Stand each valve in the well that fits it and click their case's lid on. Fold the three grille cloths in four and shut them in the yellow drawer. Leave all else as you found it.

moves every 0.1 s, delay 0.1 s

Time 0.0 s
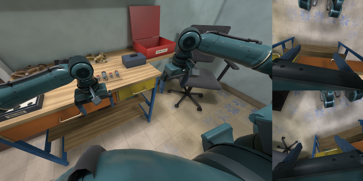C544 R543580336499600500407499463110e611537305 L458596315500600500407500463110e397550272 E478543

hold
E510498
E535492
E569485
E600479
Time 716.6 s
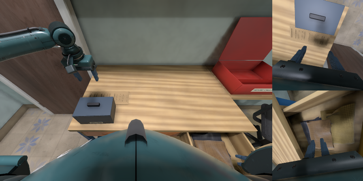C549 R617632261499592539501539408018e630509225 L442584339500599510400500499073e385530283 E500549

R505495498
R508493497500500500504
R512490495
R515488494500500500505
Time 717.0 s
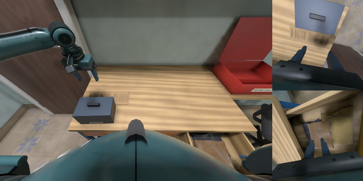C549 R620628260499592539501539408022e628506220 L441584339500599510400500499073e385530283 E500549

R518488493
R519489492499500500505
R519491492498500500500
R518492492497500500503
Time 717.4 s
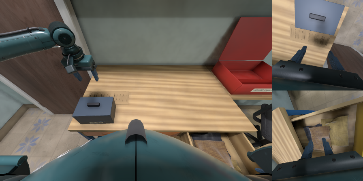C549 R628624256499593538500538407032e623504207 L441584339500599510400500499073e385530283 E500549

R516494493
R513496495498500500500
R508498497
R505499499
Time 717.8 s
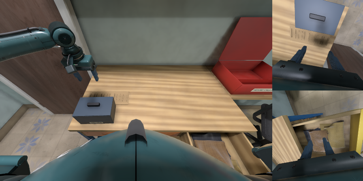C549 R634622254499594535500535406035e621504202 L442584339500599510400500499073e385530283 E500549

hold
hold
hold
R499501499499501500500
R499501499499502500500
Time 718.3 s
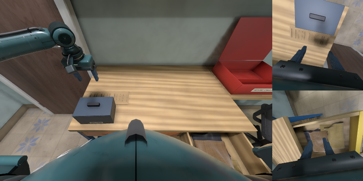C549 R634622254499594535500535406035e621504202 L441584339500599510400500499073e385530283 E500549

R498502500498505501500
R497503500497509503504
R496505499496513504500
R495505499495516504505
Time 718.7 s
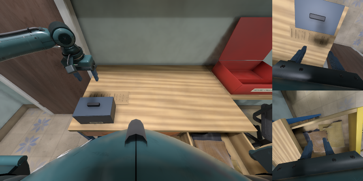C549 R634623254500595531490531405039e623501210 L442584339500599510400500499073e385530283 E500549

R494506498495517505500
R494506498494518505503
R494506499494518505500
R494506498494518505500
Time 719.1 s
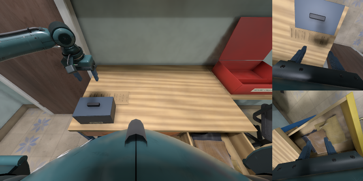C549 R631625253500597523463522409043e626499224 L442584338500599510400500499073e385530283 E500549

R494506498495518505500
R494507498495518504503
R495508498495519503500
R495508497495519503500
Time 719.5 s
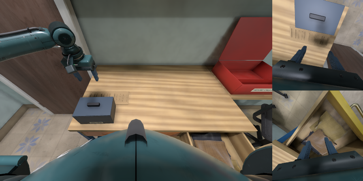C549 R628628252499599516439512422046e627500234 L442584339500599510400500499073e385530283 E500549

R495509497496519502500
R496510497496519501503
R496510496496519501500
R497509496496519501500
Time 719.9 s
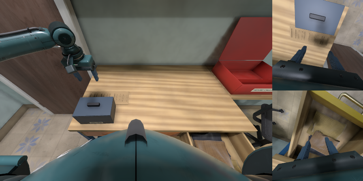C549 R626632251500600510418506442049e628503242 L442584339500599510400500499073e385530283 E500549

R496510497496519501500
R496510497496518501503
R496512497496517501500
R497515497497516501500
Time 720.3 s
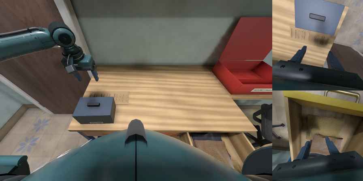C549 R625637250501600504406502467052e629508247 L442584339500599510400500499073e385530283 E500549

R497522497497513501500
R498527498498508500500
R499527498499504500500
R500523499500502500500
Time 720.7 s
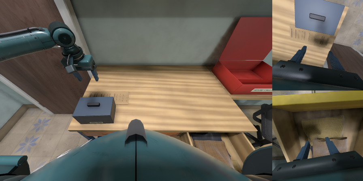C549 R624647249500600501401500483052e633519249 L442584339500599510400500499073e385530283 E500549

R500515500
R500508500
R500503500
hold
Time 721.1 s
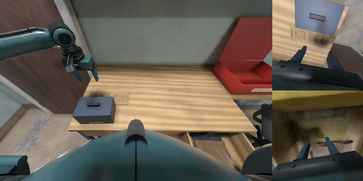C549 R623653248500600501401500484052e634524248 L441584339500599510400500499073e385530283 E500549

hold
R500501500
R500502501e499503506
R500504501e500503504
R500506501
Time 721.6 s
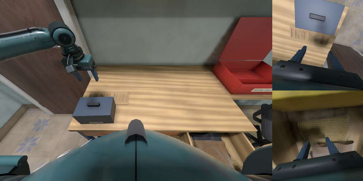C549 R624653249500600501401500484052e634524250 L441584339500599510400500499073e385530283 E500549

R500508502
R500510502
R500511502
R500511500
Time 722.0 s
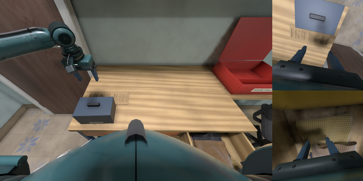C549 R623657250500600501401500484052e634529249 L441584339500599510400500499073e385530283 E500549

R501509500
R500507500
R500505501
hold
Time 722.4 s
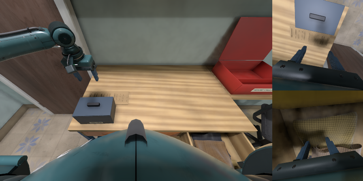C549 R624661250500600501401500484052e635532248 L441584339500599510400500499073e385530283 E500549

R500501500
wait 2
R501501501500500500505
R502501501500500500510
R503501501
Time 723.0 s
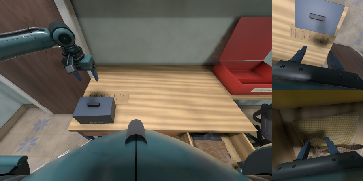C549 R624661250500600500401500485057e635532249 L442584339500599510400500499073e385530283 E500549

R504501500500500500506
R504501500
R503501500500500500505
R503501500
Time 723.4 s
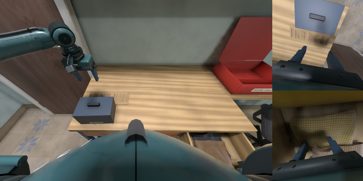C549 R625661250500600500401500485071e635532249 L442584339500599510400500499073e385530283 E500549

R504501501500500501506
R504501501
R504501500500500500505
R504501500
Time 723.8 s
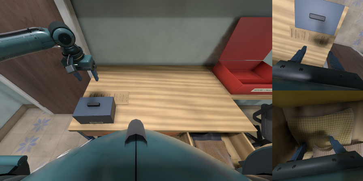C549 R626661250500600500401500485081e635532249 L442584339500599510400500499073e385530283 E500549

R504501500500500500505
R503501500
R503501501500500501505
R503501501
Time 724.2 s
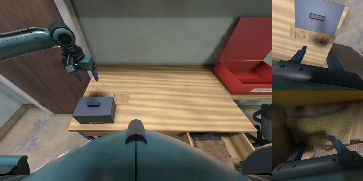C549 R628661250500600500401500485090e635532249 L442584339500599510400500499073e385530283 E500549

R503501500
R503501500500499500500
hold
hold
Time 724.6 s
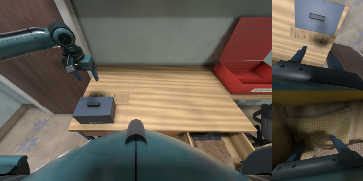C549 R628661251500600500401500484091e635531249 L442584339500599510400500499073e385530283 E500549

hold
R501500500
R500497500
R500491500
R499484500500500500496
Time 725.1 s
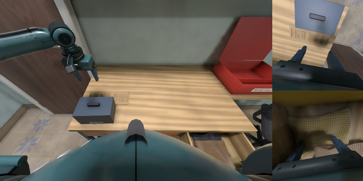C549 R629659251500600500401500484091e634530250 L442584339500599510400500499073e385530283 E500549

R497477499
R496473499500500500492
R496471499501499500500
R495471498501497500492
